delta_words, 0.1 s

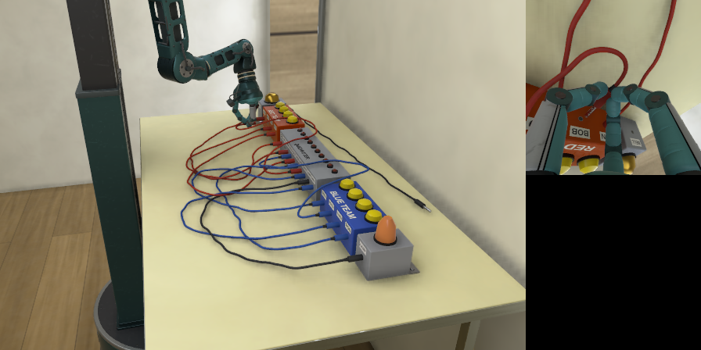R -60 583 1584, -6 96 27, -39 -27 88, 4, tips 0 -17 152, 5 3 149, -7 4 149. Base. Camera 1417, 0 45 89, 100 1 0

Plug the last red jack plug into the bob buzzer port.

R right 2 down 4 away 1 tipaway 0 open 22t500531480i472484474m528484474 B500500500
